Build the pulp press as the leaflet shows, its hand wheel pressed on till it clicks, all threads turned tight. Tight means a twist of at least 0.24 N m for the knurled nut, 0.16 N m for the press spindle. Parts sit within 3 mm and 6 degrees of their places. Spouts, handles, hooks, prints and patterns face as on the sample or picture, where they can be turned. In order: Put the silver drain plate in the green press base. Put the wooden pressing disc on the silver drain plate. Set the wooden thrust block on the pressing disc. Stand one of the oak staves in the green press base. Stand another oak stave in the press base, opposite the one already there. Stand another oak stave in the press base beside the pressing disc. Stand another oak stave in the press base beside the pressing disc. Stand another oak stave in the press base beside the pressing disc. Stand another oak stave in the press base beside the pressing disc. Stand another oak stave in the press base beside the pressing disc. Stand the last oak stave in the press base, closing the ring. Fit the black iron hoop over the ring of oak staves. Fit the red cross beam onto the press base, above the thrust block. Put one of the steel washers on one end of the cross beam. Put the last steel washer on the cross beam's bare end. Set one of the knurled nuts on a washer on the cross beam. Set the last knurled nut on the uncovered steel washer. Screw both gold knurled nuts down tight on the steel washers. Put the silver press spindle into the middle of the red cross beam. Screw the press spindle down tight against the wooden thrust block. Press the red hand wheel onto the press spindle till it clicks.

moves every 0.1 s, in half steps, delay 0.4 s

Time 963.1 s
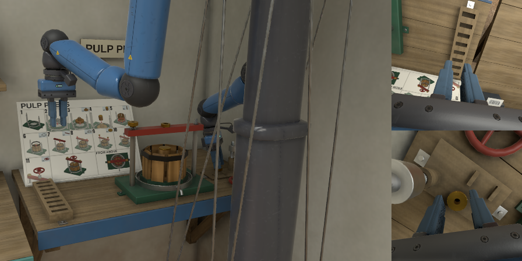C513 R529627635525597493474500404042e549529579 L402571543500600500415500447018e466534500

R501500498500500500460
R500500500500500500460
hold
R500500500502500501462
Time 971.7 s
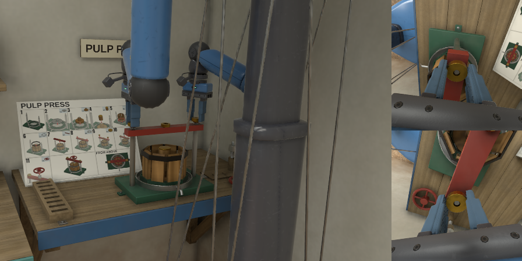C513 R503575604500600499418500557032e563535554 L452575575500600500465500594033e472534499

R502500501501600498500 L501498498500600500500
R502500501500578500500 L501498498500578500500
R503500499500544500500 L501498498500544500500
hold
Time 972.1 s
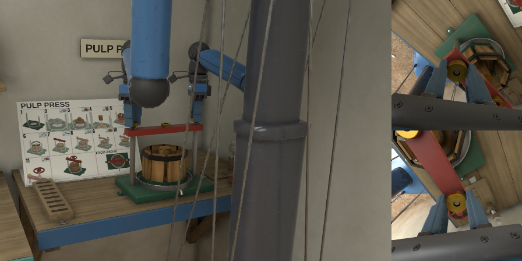C513 R503575604499600500493500600032e563535554 L452575575500600500552500586033e472534499

hold
R503500499
R503500499500500500510 L501498498500500500510
R503500499500500500509 L501498498500500500508
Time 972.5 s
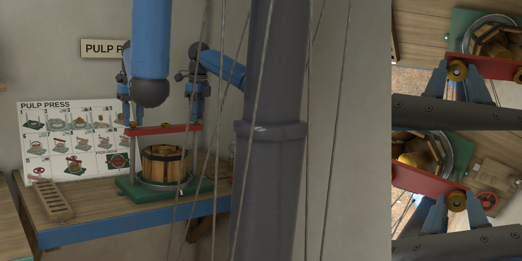C513 R503575604500600500549500587032e563535554 L452575575500600500590500544033e472534499

hold
hold
hold
hold
R500498500500494500500 L500500500500494500500
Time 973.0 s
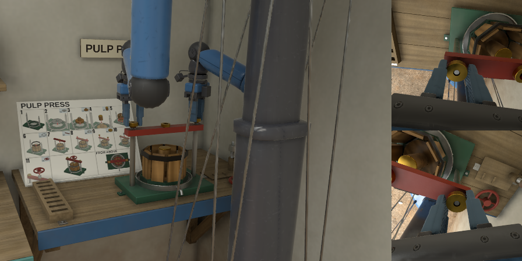C513 R503575604500600500550500587032e563535554 L452575575500600500590500543040e472534499

R500498500500468500500 L500500500500470500500
R500500500500438500500 L500500500500440500500
R500500500500410500500 L500500500500410500500
R500500500500392500500 L500500500500392500500
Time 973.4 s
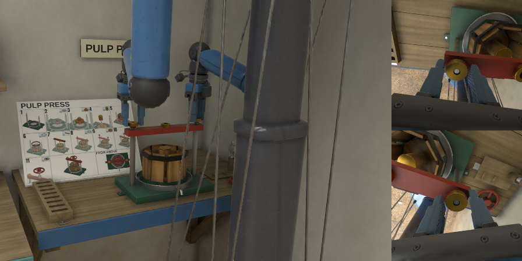C513 R503575604500600500550500587041e563535553 L452575574500600500590500543041e472534499

R500500500500384500500 L500500500500384500500
R500500500500382500500 L500500500500382500500
R500498500500382500500 L500498500500382500500
R500498500500382500500 L500498500500382500500
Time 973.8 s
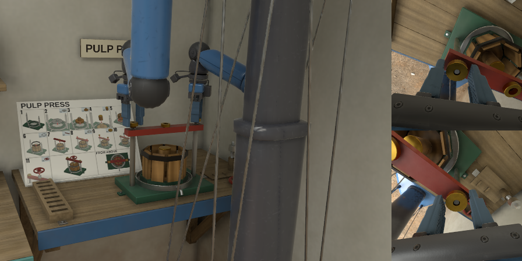C513 R503575604500600500509500600041e563535553 L452575575500600500565500576041e472534499

R500500500500382500500 L500500500500382500500
R500500500500382500500 L500500500500382500500
R500500500500382500500 L502500501498382499500
R500500500500382500500 L502500501498382499500
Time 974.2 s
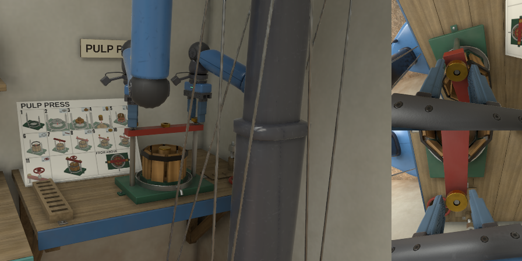C513 R503575604500600500428500570041e563535554 L452575575500600500482500598041e472534499

R500500500498382499500 L500500500500382500500
R501498498498382499500 L501498498500382500500
R500498500500382500500 L501498498500382500500
R500500500500382500500 L500500500500382500500
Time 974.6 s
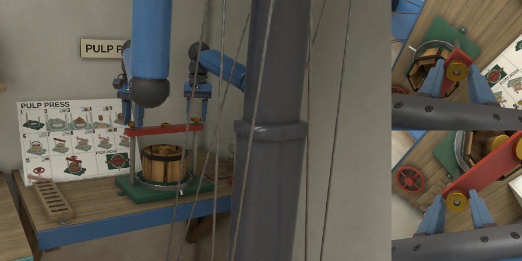C513 R503575604500600500401500488041e563535554 L452575575500600500412500547041e472534499

R500500500500384500500 L500500500500382500500
R500500500500384500500 L500500500500382500500
R500500500500382500500 L500500500500382500500
R500500500500382500500 L500500500500382500500
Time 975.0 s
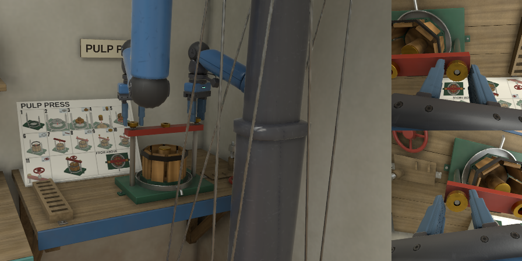C513 R503575604500600500447500415041e563535554 L452575575501600500408501461041e472534499

R500498500500382500500 L500500500500382500500
R501498498500382500500 L500498500500382500500
R501500498500382500500 L500498500500382500500
R500500500500382500500 L500500500500382500500
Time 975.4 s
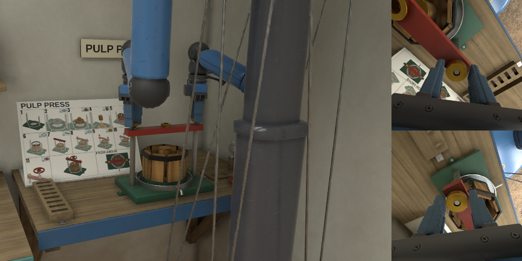C513 R503575604501600500533500405041e563535554 L452575575500600500473500404041e472534499

R500500500500382500500 L500500500500382500500
R500500500500386500500 L500500500500386500500
R500500500500400500500 L500500500500402500500
R500498500500422500460 L501500498500424500460
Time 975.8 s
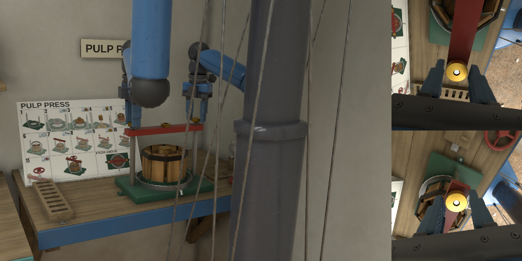C513 R503575604500600500594500466041e563535554 L452575575500600500558500419041e472534499

R500498500500456500500 L501498498499456502500
L500498500499484502500
L500500500500498500500
L500500500
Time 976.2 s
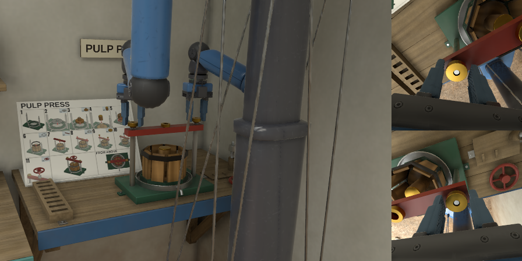C513 R503575604500600501588500547041e563535553 L452575575500600500599500488041e472534499

hold
R500500500500504500500 L500500500500506500500
R500500500500530500500 L500500500500530500500
R500500500500562500500 L500500500500560500500
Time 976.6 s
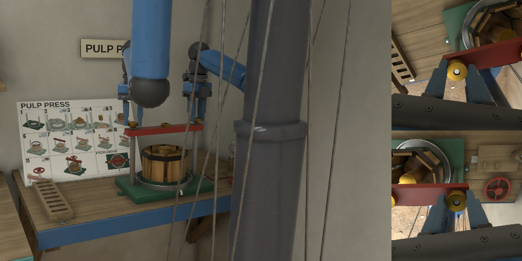C513 R503575604500600501577500563032e563535553 L452575575499600500600501508032e472534499

R500500500500590500500 L500500500500590500500
R500500500500608500500 L502500501500610500500
R500500500500616500500 L502500501500616500500
R500500500500618500500 L502500501498618499500
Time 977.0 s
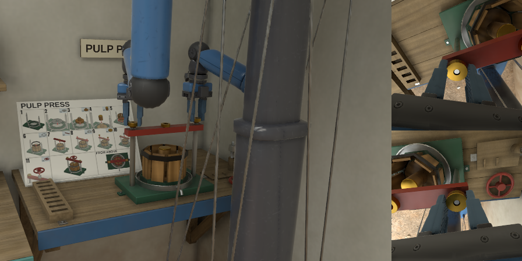C513 R503575604500600501586500550032e563535553 L452575575499600500600501492032e472534499

R500500500500618500500 L502500501498618499500
R500500500500618500500 L502500501498618499500
R500500500500618500500 L502500501498618499500
R500500500500618500500 L503500499498618499500
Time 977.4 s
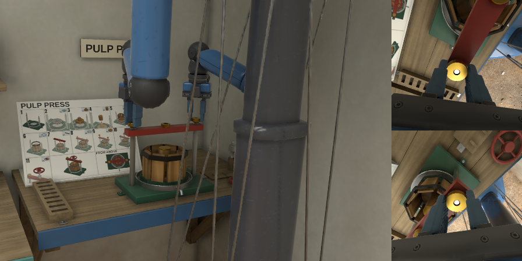C513 R503575604501600500596500472032e563535554 L452575575499600501562501422032e472534499

R500500500500618500500 L503500499498618499500
R500500500502618501500 L503500499498618499500
R500500500500618500500 L503500499498618499500
R500500500500618500500 L501500498498618499500
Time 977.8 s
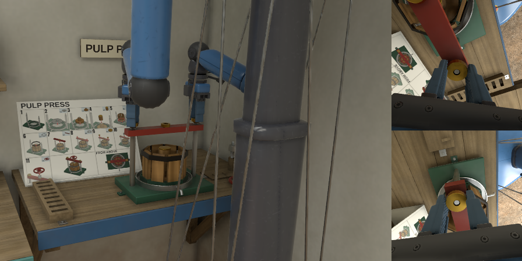C513 R503575604501600500538500407032e563535554 L452575575500600501478501402032e472534499

R500500500500618500500 L501500498498618499500
R500500500500618500500 L501500498499618502500
R502500501500618500500 L501500498499620502500
R502500501500618500500 L501500498497618501500
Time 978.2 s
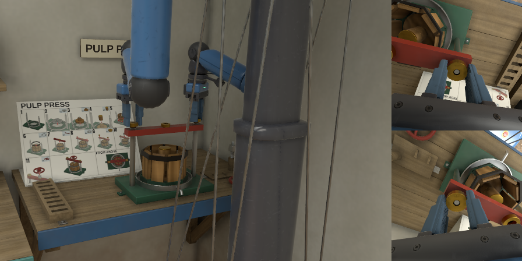C513 R503575604500600500452500412032e563535554 L452575575500600501410501456032e472534499

R500500500501618498500 L501500498499618502500
R500500500501618498500 L501500498500618500500
R500500500500618500500 L501500498500618500500
R500500500500620500500 L501500498500618500500
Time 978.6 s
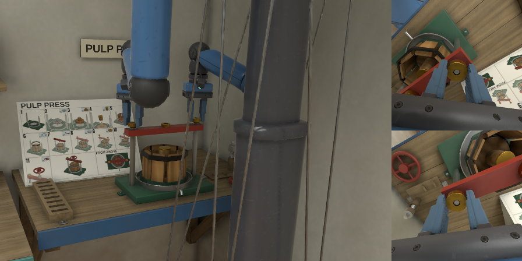C513 R503575604500600499402500482032e563535554 L452575575501600500410500543032e472534499

R500500500501620498500 L500500500500618500500
R500500500501618498500 L500500500500618500500
R500500500500618500500 L500500500500618500500
R500500500500614500500 L500500500500616500500
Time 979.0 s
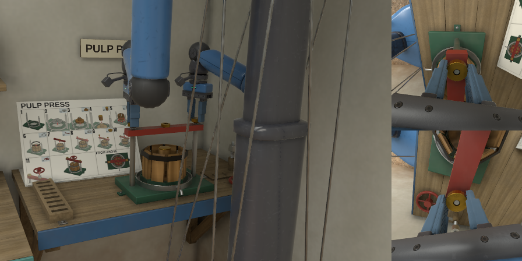C513 R503575604499600500425500566032e563535554 L452575575500600500476500597032e472534499

R500500500500598500500 L500500500500600500500
R500500500500578500500 L500500500500578500500
R500500500500546500500 L500500500500544500500
hold
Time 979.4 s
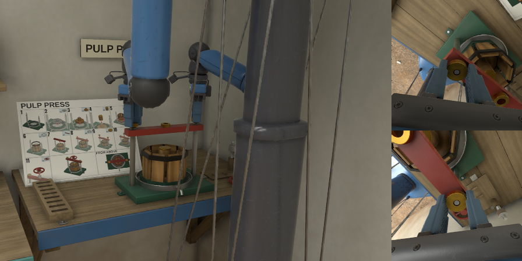C513 R503575604500600500504500600032e563535553 L452575575500600500560500580032e472534499

L500500500500502500500
hold
R500500500500500500510 L500500500500500500510
R500500500500500500509 L500500500500500500509
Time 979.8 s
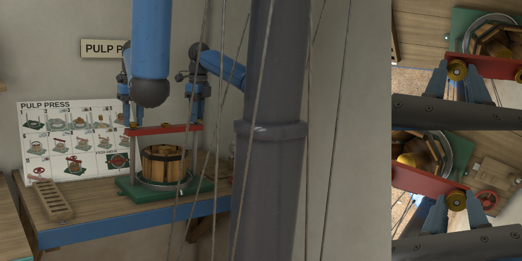C513 R503576604500600500549500587032e563535553 L452575575500600500590500543032e472534499

hold
hold
hold
hold
R500500500500494500500 L500500500500494500500
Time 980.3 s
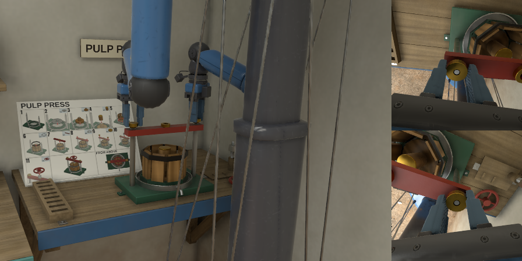C513 R503576604500600500549500587035e563535553 L452575575500600500590500543041e472534499

R500500500500468500500 L500500500500470500500
R500498500500440500500 L500498500500440500500
R500498500500412500500 L500498500500410500500
R500500500500392500500 L500500500500392500500
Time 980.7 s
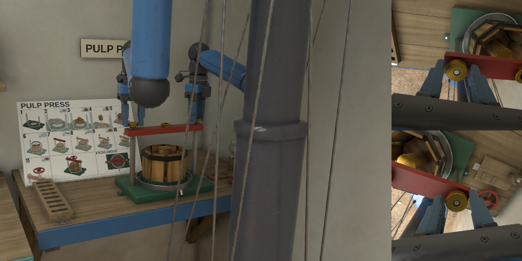C513 R503576604500600500549500587041e563535553 L452576575500600500590500543041e472534499

R500500500500384500500 L500500500500384500500
R501500498500382500500 L500500500500382500500
R501500498500382500500 L500500500500382500500
R500500500498382499500 L501500498500382500500
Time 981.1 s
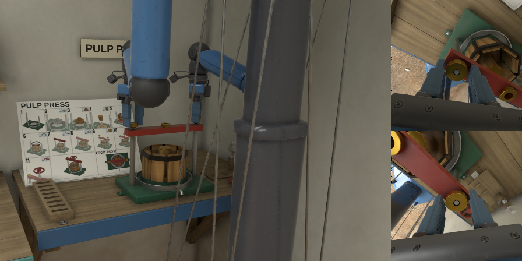C513 R503575604500600500498500600041e563535553 L452575575500600500556500583041e472534499

R500500500498382499500 L501500498500382500500
R500498500500382500500 L500500500500382500500
R500498500500382500500 L500498500500382500500
R500500500500382500500 L500498500500382500500
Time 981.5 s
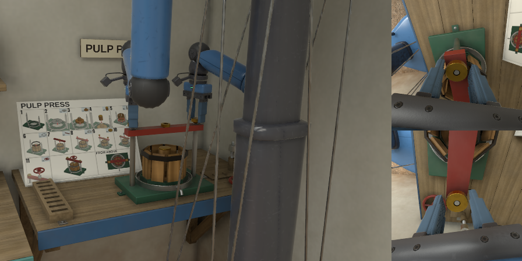C513 R503576604500600500421500562041e563535553 L452576575500600500471500596041e472534499

R500500500500382500500 L500500500500382500500
R502500501500382500500 L502500501500382500500
R500500500500382500500 L502500501500382500500
R500500500500382500500 L500500500500382500500
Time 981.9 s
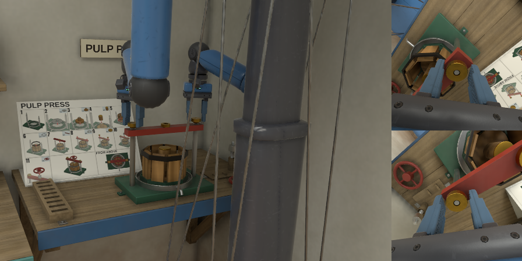C513 R503575604500600500403500477041e563535554 L452575575500600500407500537041e472534499

R500500500500382500500 L500500500500382500500
R500498500500382500500 L500500500500382500500
R501498498500382500500 L500498500500382500500
R500500500500382500500 L500498500500382500500
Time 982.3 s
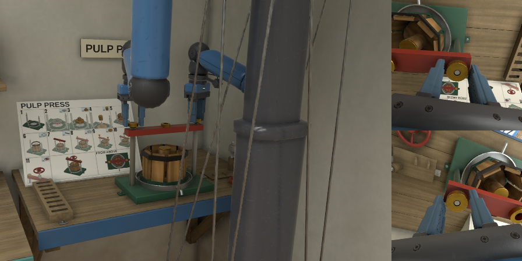C513 R503576604500600500457500410041e563535554 L452576575500600500413500451041e472534499

R500500500500382500500 L500500500500382500500
R500500500500382500500 L501500498500382500500
R500500500500382500500 L500500500500382500500
R500500500500382500500 L500500500502382501500
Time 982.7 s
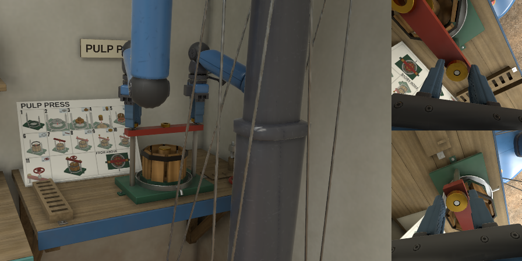C513 R503576604500600500543500410041e563535553 L452575575500600500484500401041e472534499

R500498500500382500500 L500500500502382501500
R500498500500386500500 L501500498500386500500
R500500500500402500500 L500498500500402500500
R500500500500422500460 L500498500500422500460
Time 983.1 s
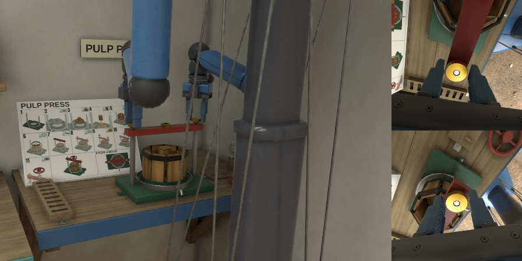C513 R503576604500600500597500477041e563535554 L452576575500600500567500425041e472534499

R500500500500456500500 L500500500500456500500
L500500500500486500500
R500500500500498500500
hold
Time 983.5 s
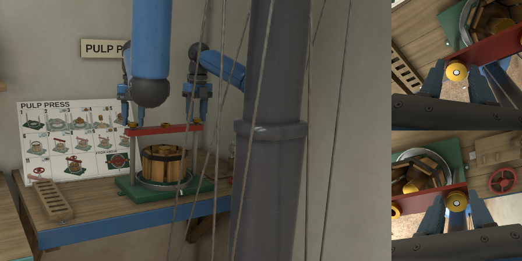C513 R503576604500600500585500553041e563535554 L452575575500600500600500495041e472534499

hold
R503498499500506500500 L500500500500506500500
R503498499500530500500 L500500500500530500500
R501500498500560500500 L501500498500560500500
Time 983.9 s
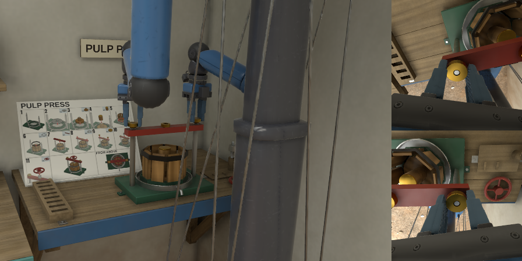C513 R503576604500600500577500564033e563535554 L452576575500600500600500508033e472534499

R501500498500590500500 L501500498500590500500
R501500498500610500500 L500500500500610500500
R501500498500618500500 L500500500500616500500
R501500498500618500500 L500500500500618500500
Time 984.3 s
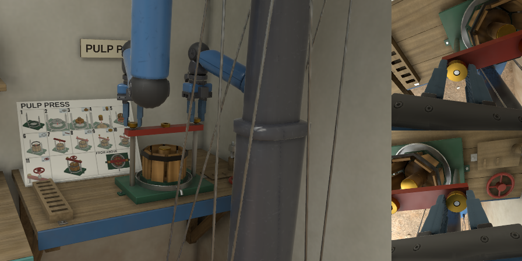C513 R503576604500600500586500551033e563535554 L452576575500600500600500492033e472534499

R500500500500618500500 L500500500500618500500
R500500500500618500500 L500500500500618500500
R500500500500618500500 L500500500500618500500
R500500500500618500500 L500500500500618500500
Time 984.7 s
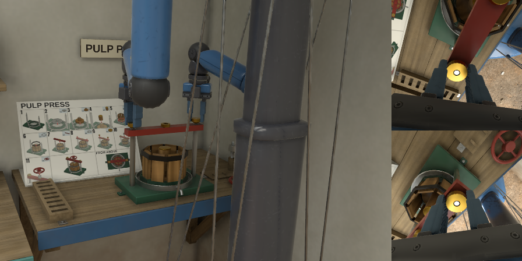C513 R503576604500600500596500471033e563535554 L452576575500600500562500422033e472534499

R500500500501618498500 L500500500500618500500
R500500500501618498500 L500500500500618500500
R500500500500618500500 L500500500500618500500
R500500500500618500500 L500500500500618500500
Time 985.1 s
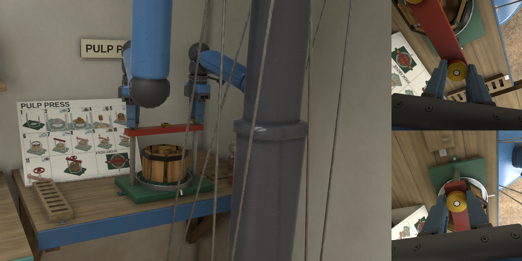C513 R503576604500600500538500407033e563535554 L452576575500600500478501402033e472534499

R500500500500618500500 L500500500500618500500
R500500500500618500500 L500500500500618500500
R500500500500618500500 L500500500500620500500
R500500500500618500500 L500500500500618500500
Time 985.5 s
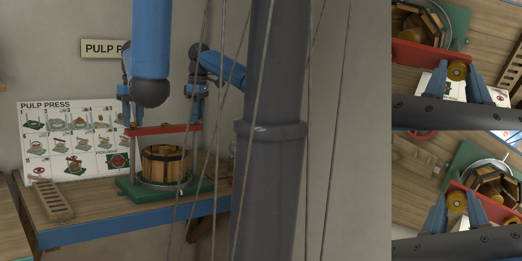C513 R503576604500600500452500412033e563535554 L452576575500600500410500456033e472534499

R499500502500618500500 L500500500500618500500
R501500503500618500500 L500500500500618500500
R502500501500618500500 L500500500500618500500
R502500501500618500500 L500500500500618500500
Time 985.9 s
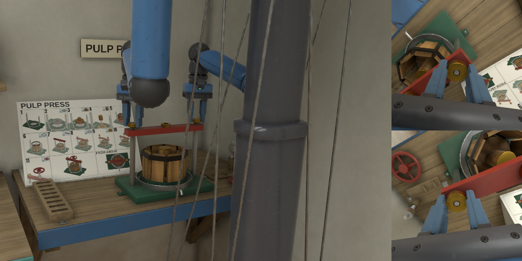C513 R503576604500600500402500482033e563535553 L452576575500600500410500543033e472534499

R502500501500618500500 L501500498500618500500
R502500501500618500500 L501500498500618500500
R502500501500620500500 L500500500500618500500
R502500501500616500500 L500500500500616500500
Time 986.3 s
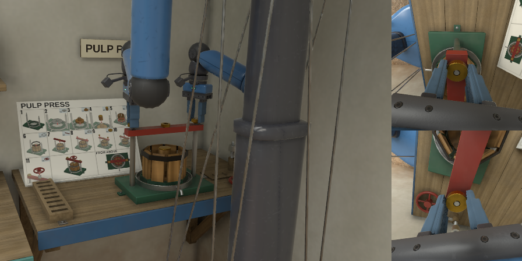C513 R503576604500600500425500566033e563535553 L452576575500600500476500597033e472534499

R502500501500598500500 L500500500500600500500
R502500501500578500500 L500500500500578500500
R502498501500544500500 L500500500500544500500
R502498501500516500500
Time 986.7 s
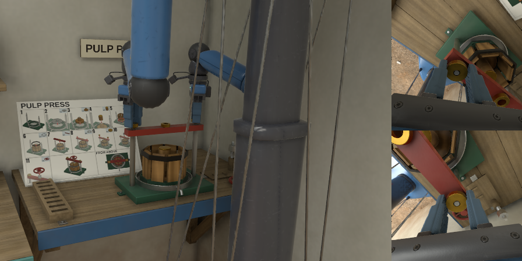C513 R503576604500600500504500600033e563535553 L452576575500600500561500580033e472534499

hold
hold
R503498499500498500510 L501500498500500500510
R503498499500498500508 L501500498500500500508
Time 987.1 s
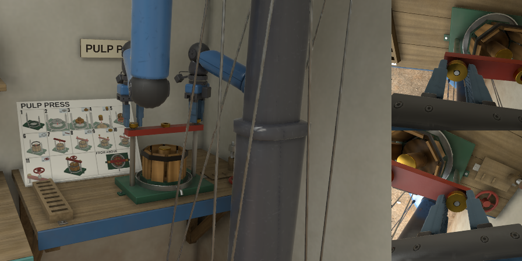C513 R503576604500600501549500587033e563535553 L452576575500600500590500543033e472534499

hold
hold
hold
R500500500
R500500500500494500500 L500498500500494500500
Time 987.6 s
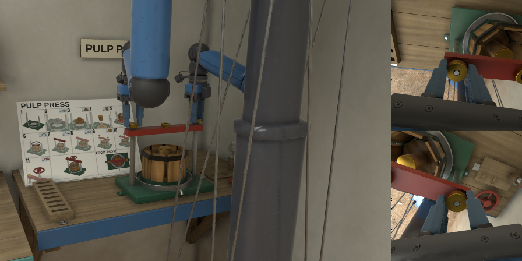C513 R503576604500600501550500587033e563535553 L452576575500600500590500543037e472534499

R500500500500468500500 L499498502500470500500
R500500500500438500500 L499500502500440500500
R500500500500412500500 L500500500500410500500
R500500500500392500500 L501500498500390500500
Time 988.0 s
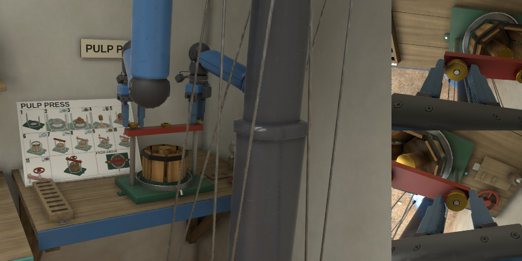C513 R503576604500600501549500587041e563535553 L452576574500600500590500543041e472534499

R500500500500384500500 L501498498500384500500
R500498500500382500500 L500500500500382500500
R500498500500382500500 L500500500500382500500
R500500500500382500500 L500500500500382500500
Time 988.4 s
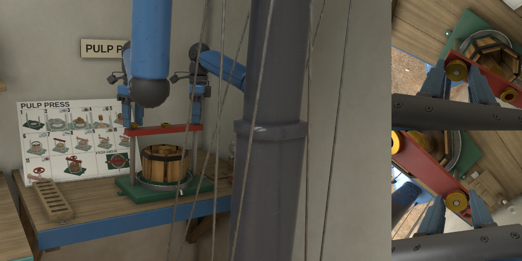C513 R503576604500600500499500600041e563535553 L452576575500600500556500583041e472534499

R500500500500382500500 L500500500500382500500
R500500500500382500500 L500500500500382500500
R500500500500382500500 L502498501500382500500
R500500500500382500500 L502498501500382500500
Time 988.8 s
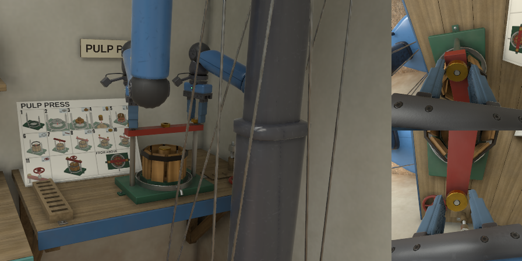C513 R503576604499600500421499562041e563535553 L452576575500600500471500596041e472534499

R501498498500382500500 L500500500500382500500
R501498498500382500500 L500500500500382500500
R500500500500382500500 L501500498498382499500
R500500500500382500500 L500500500500382500500
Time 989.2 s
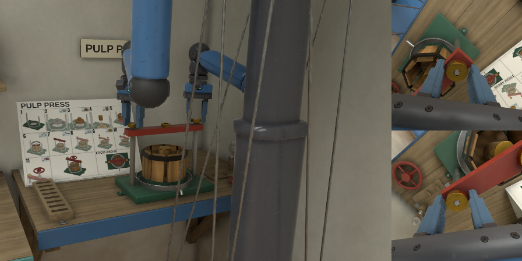C513 R503576604500600500403499477041e563535553 L452576575500600500407500537041e472534499

R500500500500382500500 L500500500500382500500
R500500500500382500500 L500498500500382500500
R500500500500382500500 L500498500500382500500
R500498500502382501500 L500500500500382500500
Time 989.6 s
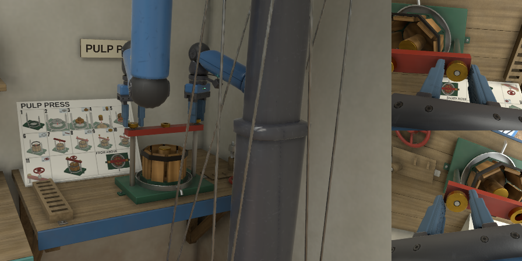C513 R503576604500600499457499410041e563535553 L452576575500600500413500451041e472534499

R500498500502382501500 L500500500500382500500
R500500500500382500500 L500500500500382500500
R500500500500382500500 L500500500502382501500
R500500500500382500500 L500500500502382501500
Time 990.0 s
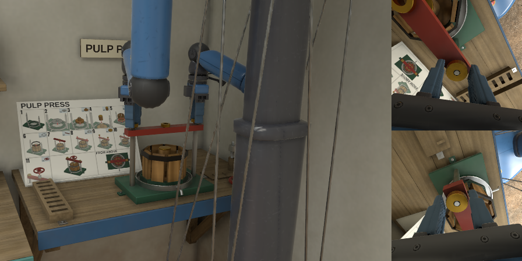C513 R503576604500600500543500410041e563535554 L452576575500600500484500401041e472534499

R500500500500382500500 L501498498500382500500
R500500500500386500500 L501498498500386500500
R500498500500400500500 L500500500500402500500
R501498498500422500460 L500500500500422500460
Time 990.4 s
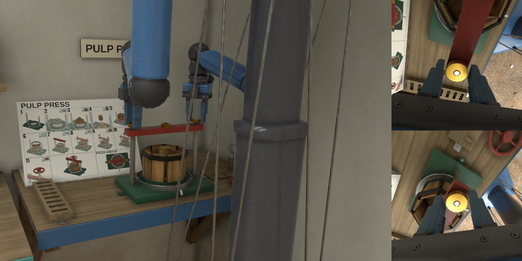C513 R503576604500600500597500477041e563535553 L452576575500600501567501426041e472534499

R500500500500456500500 L500500500500456500500
R500500500 L500500500500486500500
hold
hold
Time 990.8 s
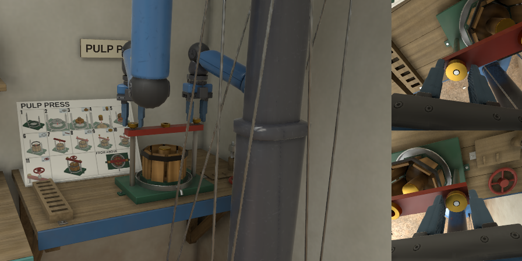C513 R503576604500600500584500554041e563535554 L452576575500600500600500495041e472534499

hold
R500500500500506500500 L500498500500506500500
R500500500500530500500 L500498500500530500500
R500500500500560500500 L500498500500560500500
